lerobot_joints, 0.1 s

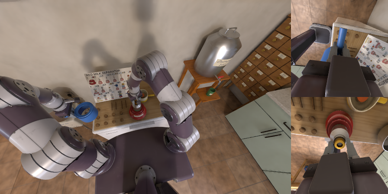R joints -26 31 19 104 0 27 7, 402 -25 216, -1 0 -100, 32 -95 0, 42. L joints 35 7 37 98 0 38 55, 351 390 288, 0 0 -100, 100 1 0, 18. Torso joints 880. Base. Camera 10 -13 892, 52 -12 -84, -22 -98 0
{"right_j1.pos": -25.6, "right_j2.pos": 31.0, "right_j3.pos": 18.6, "right_j4.pos": 103.6, "right_j5.pos": 0.1, "right_j6.pos": 26.9, "right_j7.pos": 6.8, "right_grip.pos": 44, "left_j1.pos": 34.7, "left_j2.pos": 6.8, "left_j3.pos": 36.8, "left_j4.pos": 97.6, "left_j5.pos": 0.1, "left_j6.pos": 38.4, "left_j7.pos": 55.5, "left_grip.pos": 19, "t1.pos": 880.0, "forward.pos": 0.0, "left.pos": 0.0, "turn_left.pos": 0.0}

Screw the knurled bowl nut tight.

{"right_j1.pos": -25.6, "right_j2.pos": 31.0, "right_j3.pos": 18.9, "right_j4.pos": 103.2, "right_j5.pos": -0.3, "right_j6.pos": 27.2, "right_j7.pos": -21.8, "right_grip.pos": 44, "left_j1.pos": 34.8, "left_j2.pos": 6.8, "left_j3.pos": 36.7, "left_j4.pos": 97.6, "left_j5.pos": 0.3, "left_j6.pos": 38.6, "left_j7.pos": 55.3, "left_grip.pos": 0, "t1.pos": 880.0, "forward.pos": 0.0, "left.pos": -0.1, "turn_left.pos": 0.0}
